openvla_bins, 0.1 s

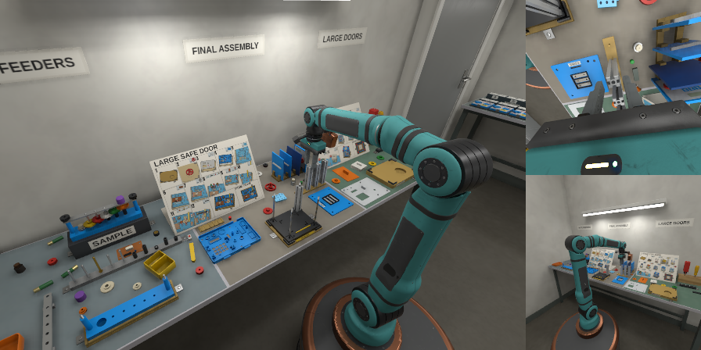R 214 -52 1179, -1 83 56, -56 -47 68, 34. Base. Camera 771, 1 -83 -56

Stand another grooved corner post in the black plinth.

128 133 131 128 128 128 80 128 128 128
